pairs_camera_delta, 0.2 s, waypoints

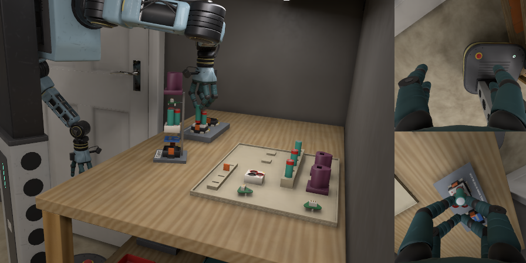R 20 -95 1244, -5 96 28, -64 -24 73, 13, tips 19 -14 130, 19 15 130, -19 7 128, -19 -5 127. L -503 203 1541, -5 96 27, 64 24 -73, 112, tips 19 66 131, 19 -66 131, -19 -66 131, -19 66 131. Base. Camera 1224, 5 -96 -27

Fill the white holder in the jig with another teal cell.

R: position x=+1 y=+3 z=+2 rotation rx=+0.3 ry=-0.1 rz=+0.4 grip=-12 thumb thumb_x=+0 thumb_y=+9 thumb_z=-4 index index_x=+0 index_y=-16 index_z=-7 middle middle_x=+0 middle_y=-8 middle_z=-3 ring ring_x=+0 ring_y=+7 ring_z=-3 | L: ring ring_x=+0 ring_y=+0 ring_z=+0 | base forward=+0 left=+0 turn_left=+0.0
